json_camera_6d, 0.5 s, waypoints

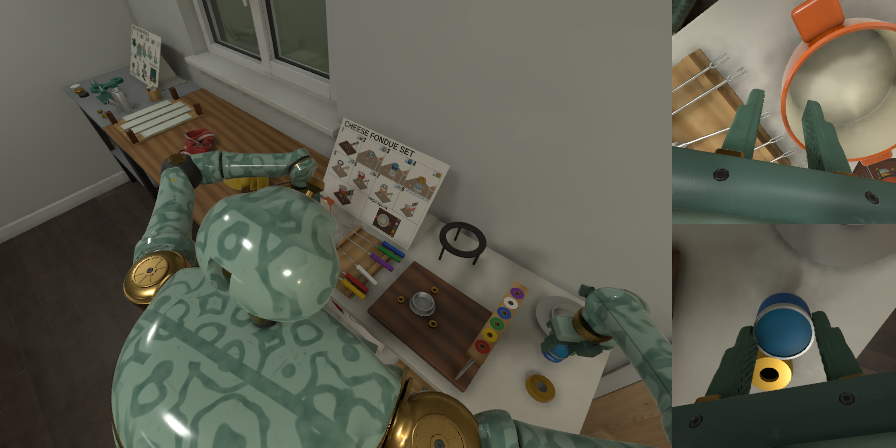R 528 295 725, 4 65 76, 99 8 -12, 47. L -88 -17 970, 4 67 74, -3 -74 67, 34. Base. Camera 824, -4 -66 -75
{"right": {"position": [0.528, 0.295, 0.725], "rotation": [0.141, -0.752, 0.644, 0.989, 0.084, -0.120], "gripper": 0.047}, "left": {"position": [-0.088, -0.017, 0.970], "rotation": [-0.999, 0.050, 0.004, -0.035, -0.737, 0.675], "gripper": 0.034}, "base": [0.000, 0.000, 0.000]}

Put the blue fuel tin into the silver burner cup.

{"right": {"position": [0.468, 0.179, 0.633], "rotation": [0.141, -0.749, 0.647, 0.989, 0.085, -0.118], "gripper": 0.037}, "left": {"position": [-0.088, -0.017, 0.970], "rotation": [-0.999, 0.050, 0.004, -0.035, -0.737, 0.675], "gripper": 0.034}, "base": [0.000, 0.000, 0.000]}
